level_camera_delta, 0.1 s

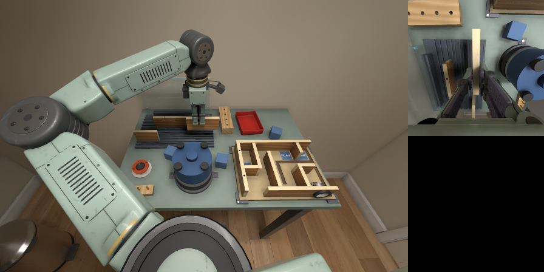R -20 405 442, 0 100 0, 2 0 -100, 11. Base. Head -14 49. Camera 542, 0 75 66, 100 0 0

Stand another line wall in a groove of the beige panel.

R551480484500501500489 B500500500 E500500
